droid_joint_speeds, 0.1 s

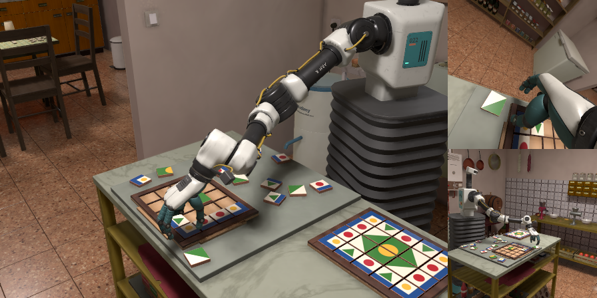R joints 20 59 51 24 -64 57, 340 -802 85, 0 0 -100, 14 -99 0, 61, tips 15 9 125, 24 85 126, 6 85 125, -10 40 66, -22 39 60. Torso joints 369. Base. Camera 1245 -919 751, -87 22 -45, 26 97 -3

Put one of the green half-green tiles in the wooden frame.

[-0.07, 0.02, 0.05, 0.05, 0.05, 0.07, 0.37, 0.000, 0.000, 0.000, 0.000, 0.000, 0.000, 0.000, 0.000, 0.000, 0.000, 0.000, 0.000, 0.000, 0.000, 0.000, 0.000, 0.000, 0.000, 0.19]
